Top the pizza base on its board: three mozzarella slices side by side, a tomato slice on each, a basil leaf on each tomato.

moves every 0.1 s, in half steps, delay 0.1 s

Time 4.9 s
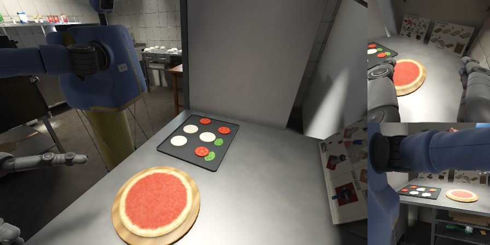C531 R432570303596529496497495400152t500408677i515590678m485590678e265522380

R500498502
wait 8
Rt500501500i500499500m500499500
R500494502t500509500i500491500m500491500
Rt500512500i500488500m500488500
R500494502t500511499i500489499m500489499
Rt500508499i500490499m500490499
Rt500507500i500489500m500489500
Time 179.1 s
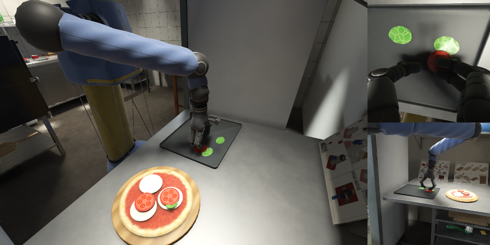C531 R517623407508599513447515417029t500473658i515525660m485525660e409500376

hold
hold
R500502502
R502506502500500498500
R502506502
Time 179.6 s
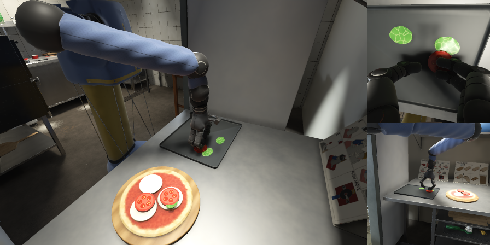C531 R517623407508599513447516417029t500473658i515525660m485525660e410500376

R498506502
R498506502
R498506502
R498506502
R498506502
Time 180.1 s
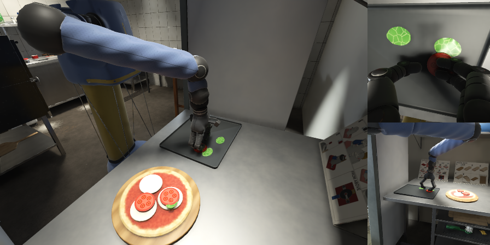C531 R518626407509599513447516417029t500473658i515525660m485525660e410502376

R498496502
Ri500501501m500501501
hold
hold
hold
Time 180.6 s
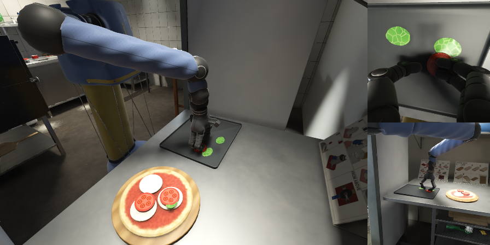C531 R518626407509599513447516417029t500473658i515525660m485525660e410502376

hold
R502498500500506500500
R506498497500514500500
R511498494500524500500
R515498492500530500500m500501501
R518498489500534500500i500501501
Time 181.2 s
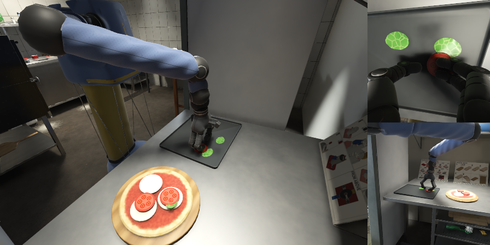C531 R519626406510599512439516422029t500473658i515525660m485525660e410502376

R518498489500534500500
R517498491500534498500
R517498489498534498500
R516498487498536498500
R517498489500536500500
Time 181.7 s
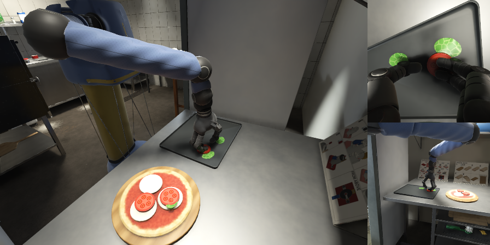C531 R524626402513599508418515445029t500473658i515525660m485525660e411505377

R517498489500534500500
R517498489500532498500i500501500m500501500
R516498487500534498500e511506504
R514498488500534498500
R514498488500534498500
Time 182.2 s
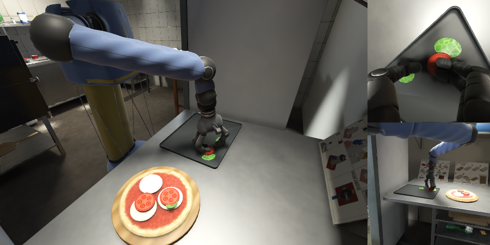C531 R529626398515599504404515475029t500473658i515526660m485526660e414507378

R512498488498536500500
R512498488498536500500
R512498488500534498500
R512496488500534498500
R510498488500534498500
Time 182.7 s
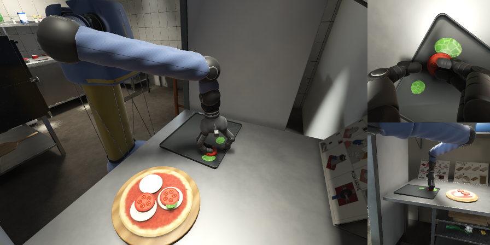C531 R532626394515599499401515507030t500473658i515526660m485526660e416508379

R512498488498534500500m500500501
R510498488498534500500
R508498489500534500500
R508498489500532498500i500500501
R507498493498526498500e515500508
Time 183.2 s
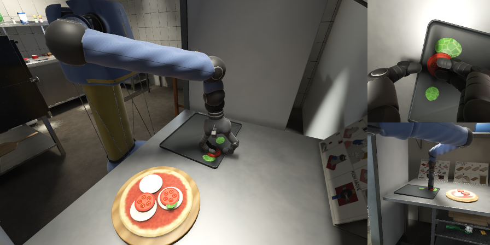C531 R535626390514599494409515538030t500473658i515526660m485526660e420510380

R503496495498518500500e515500508
R502492500
R496488503
R489486508497500494500
R478488514494500491500
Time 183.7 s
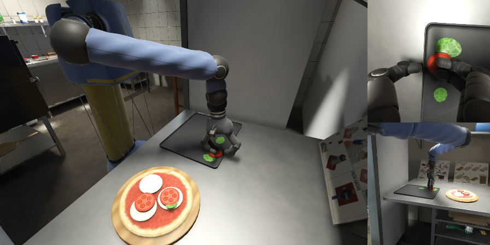C531 R536625389513599492415515550030t500473658i515526661m485526661e421510381

R469490519494500491500i500500499m500499499
R467492523494500489500
R467498523494500491500
R471502519
R484500513500500498500
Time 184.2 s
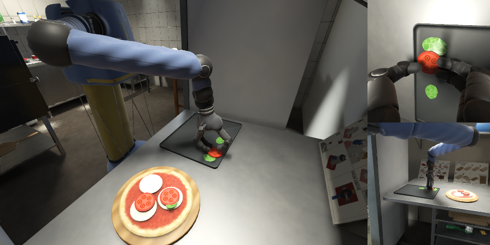C531 R529624393522597487417525550030t500473658i515526660m485525660e410510376

hold
hold
hold
R496498503
R494502503
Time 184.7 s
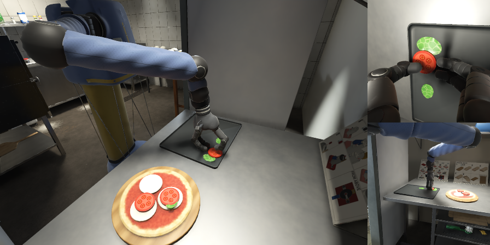C531 R527625394522597487417526550030t500473658i515526660m485525660e408510375

R494506503
R496508503
R498508502
R498506502
R498506502
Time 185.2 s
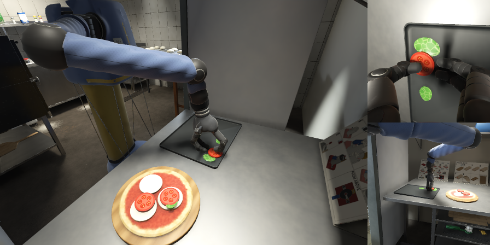C531 R526627394522597487417526550030t500473658i515526660m485525660e408512375

R498496502
Ri500500501m500501501
hold
hold
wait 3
R504496501
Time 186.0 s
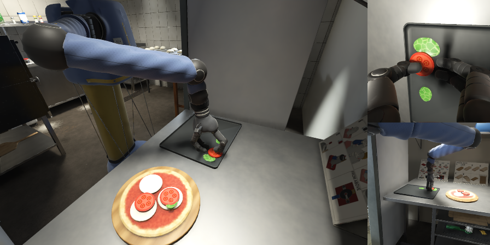C531 R526627394522597487417526550029t500473658i515525660m485525660e408512375

R510494498
R512496496
R511496494
hold
hold
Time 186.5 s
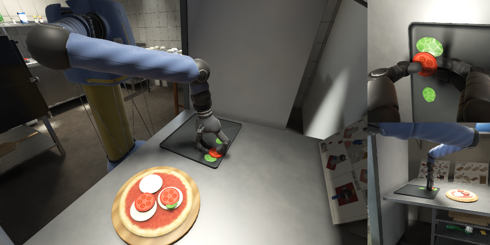C531 R529627393522597487417526550029t500473658i515526660m485526660e409512376

hold
R502496500
R506496497
R506496499
hold
hold
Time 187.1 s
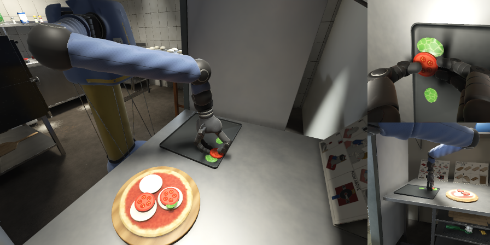C531 R530627392522597487417526550030t500473658i515526660m485526660e410512376

Rm500499500
hold
R502496500
R506494497
R506490499m500499499
R504488501
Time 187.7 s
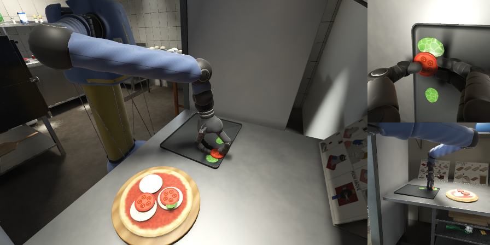C531 R531627392522597487417526550030t500473658i515526660m485526661e411512377

R502484502497498496500
R500482500495498493500i500500499
R498480500492500487500
R500478502489500482500m500499500
R500476502486500478500
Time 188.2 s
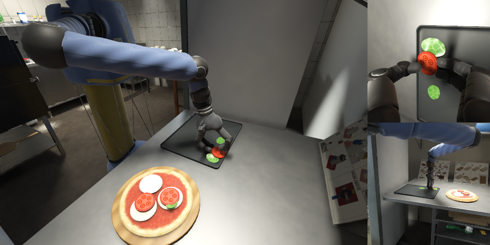C531 R532623391529594483419534548030t500473658i515526660m485526660e407511375

R502474500486500476500
R504474501486500474500i500500501
R504476499483500472500m500499500
R502480502481500471500e451514488
R502482500481500469500e447514486
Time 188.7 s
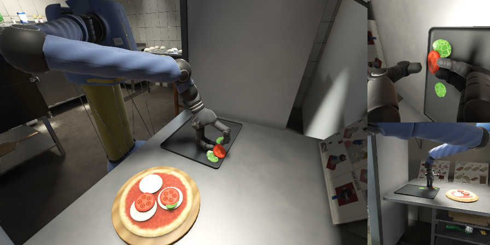C531 R533616390550581470430558541030t500473658i515526660m485525660e396512372

R502484502480500467500e448522490
R500486502480498467500e446524490
R498490502480498467500
R498490502482500466500
R496494503483500470500m500500501e464544500
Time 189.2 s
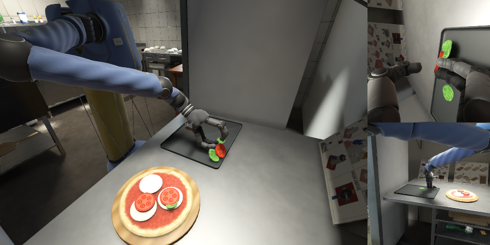C531 R534613390570558458450582529029t500473658i515526660m485525660e384517369

R498496502484498474500m500501500
R497498505484498474500e488540504
R499496504486498474500i500500499m500501500e497548507
R496498503486498476500
R498498500489500483500e509536509
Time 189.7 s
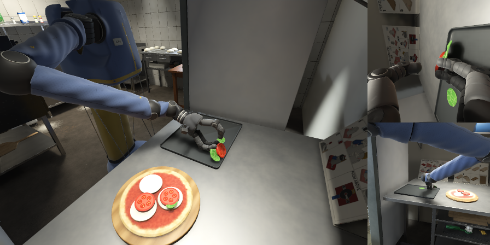C531 R534611390580536452469593518029t500473658i515525660m485525660e378527370

R500500502
R504504501500500500500i500501501
R508506499503500508500t500501500
R510508496508500515500i500500501m500499500
R510512496513498520500t500500501m500500501
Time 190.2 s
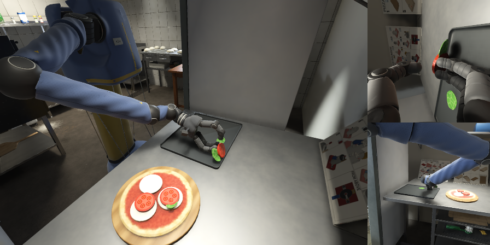C531 R535613389580535452470594517029t500474658i515526660m485525660e379531371

R508512497516500524500t500501500i500499500m500499500
R506514497517500528500t500504500i500496500m500496500
R504514499517500528500t500505500i500495500m500495500
R502514500517500530500i500495500m500495500e533486503
R500514500517500530500t500503500i500495500m500495500e539484504
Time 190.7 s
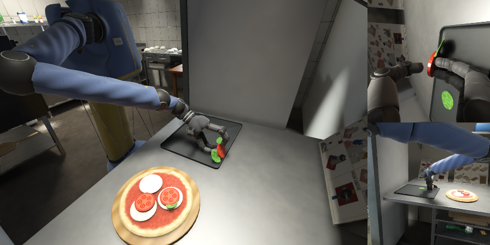C531 R537619388570558459451582529021t500478659i515522660m485521660e381527370

R498512502514500526500t500502500i500495500m500495500
R498504502508500515500t500503500i500496500
R497500505t500503500
Rt500501499
Rt500501499i500498499m500498499
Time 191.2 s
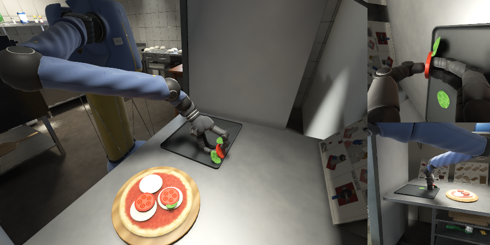C531 R536621388562570464440571536012t500481659i515516660m485516660e386525371

R500496502t500504500i500495500m500495500
hold
Rt500504500i500496500m500496500
Rt500504500i500495500m500495500
Rt500499500i500494500m500494500
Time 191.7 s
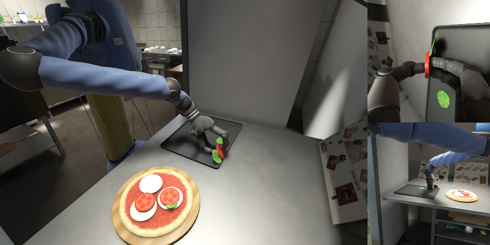C531 R536621388561570464439571536005t500485659i515513661m485513661e387525371

Ri500494499m500494499
Ri500493498m500493498
Ri500493498m500493498
Rt500502499i500498499m500498499
Rt500505498i500497498m500497498
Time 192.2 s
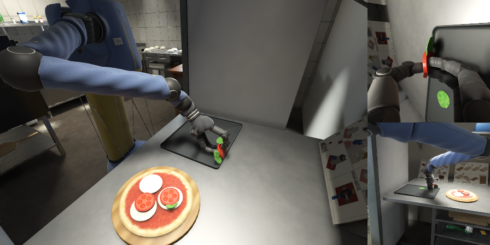C531 R536621388561570464439571536004t500482659i515508661m485508661e387525371

hold
hold
hold
R494482503
R486466504
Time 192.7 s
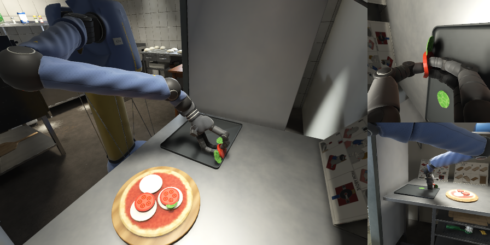C531 R536621388561570464439571536003t500483659i515509661m485509661e387525371

R467446497497496496500
R449432488495492493500
R433434476494488491500
R426444467494482489500
R423458460494478487500
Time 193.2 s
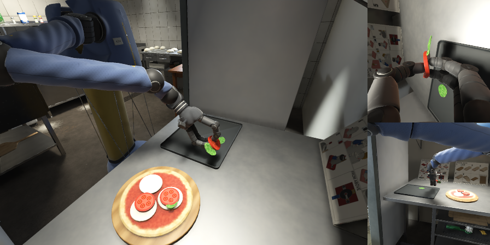C531 R524607385567566466441575529003t500483659i515509661m485508661e371519368

R422466456496476486500
R419472450498474490500
R419478448499472494500
R420484446499472496500
R420490446500472498500
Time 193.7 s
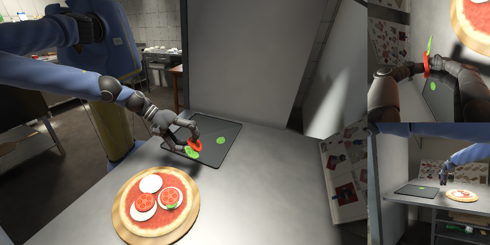C531 R503599371578559481442581513003t500483659i515509661m485508661e335512369

R420496446500472502500
R420500444501472506500
R422506446502474510500
R424512443500474514500
R429522447501476518500
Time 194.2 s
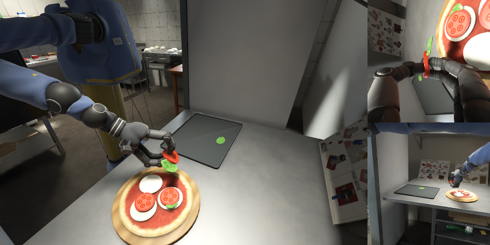C531 R482600356578563501437578499003t500483659i515509661m485508661e315505374

R433530450499478518500
R452536465498486514500
R475534482499494508500
R491520495
R496504501
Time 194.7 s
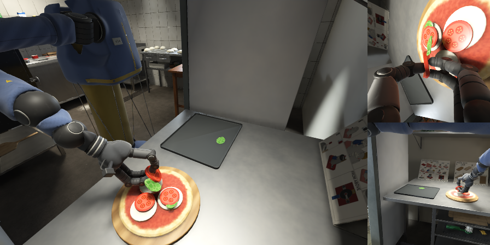C531 R469610346569571511430570489002t500483659i515509661m485508661e313504374

hold
hold
hold
hold
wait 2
R500514502500510500500
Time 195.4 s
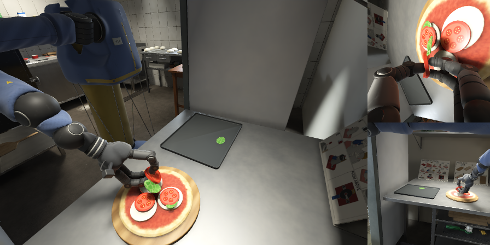C531 R469610346569572511429570489002t500483659i515509661m485508661e313505374

R500528502500518500500
R497524505500514500500
R494508503i500497498
Rt500502499i500500498m500500498
R498494502i500503498m500503498
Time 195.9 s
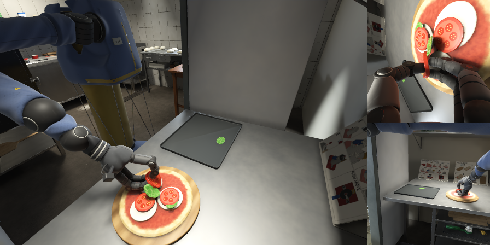C531 R469615346570572505429570496002t500483659i515509661m485508661e314505374

R498490502498500502500t500496500i500510499m500510499
R496488503499500504500t500499500i500505499m500506499
R494490503499500506500t500492500i500511499m500511499
R494494501500500510500t500498500i500504500m500504500
R496498503499500516500t500493500i500508500m500508500
